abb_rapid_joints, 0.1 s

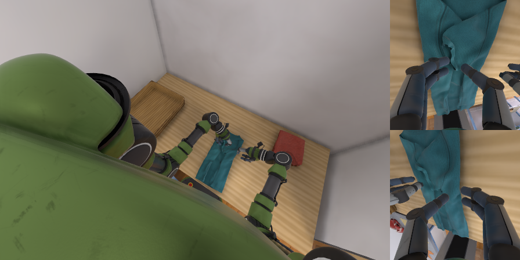R joints 2 -3 98 64 -93 93, 443 -77 83, 0 40 -92, 0 -92 -40, 22, tips 0 -20 146, 12 19 147, -12 19 147. L joints -7 -1 96 54 -87 98, 457 52 68, 0 -25 -97, 0 -97 25, 22, tips 0 20 145, 12 -19 146, -12 -19 147. Torso joints 706. Base. Camera 86 34 892, 38 25 -89, 55 -84 0
T_ROB_R: MoveAbsJ [1.5,-3.3,97.8,63.6,-93.2,93.3], vmax, fine, tool0;
T_ROB_R: g_MoveTo 22.0;
T_ROB_R: Set_thumb [0.0,-20.0,145.5];
T_ROB_R: Set_index [11.5,18.8,146.7];
T_ROB_R: Set_middle [-11.5,19.4,146.6];
T_ROB_L: MoveAbsJ [-6.9,-0.8,96.2,53.8,-87.5,98.1], vmax, fine, tool0;
T_ROB_L: g_MoveTo 21.5;
T_ROB_L: Set_thumb [0.0,19.7,145.1];
T_ROB_L: Set_index [11.5,-18.6,146.4];
T_ROB_L: Set_middle [-11.5,-19.1,146.8];
Set_torso [706.3];
Set_base [0.0,0.0,0.0];

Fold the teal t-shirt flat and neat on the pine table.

T_ROB_R: MoveAbsJ [0.6,-3.2,97.7,63.6,-92.3,93.7], vmax, fine, tool0;
T_ROB_R: g_MoveTo 22.5;
T_ROB_R: Set_thumb [0.0,-20.3,145.6];
T_ROB_R: Set_index [11.5,18.7,146.9];
T_ROB_R: Set_middle [-11.5,19.2,146.8];
T_ROB_L: MoveAbsJ [-2.8,-2.8,99.9,55.7,-91.6,97.3], vmax, fine, tool0;
T_ROB_L: g_MoveTo 22.2;
T_ROB_L: Set_thumb [0.0,19.9,145.1];
T_ROB_L: Set_index [11.5,-19.7,146.5];
T_ROB_L: Set_middle [-11.5,-19.2,146.8];
Set_base [-0.1,-0.1,0.0];
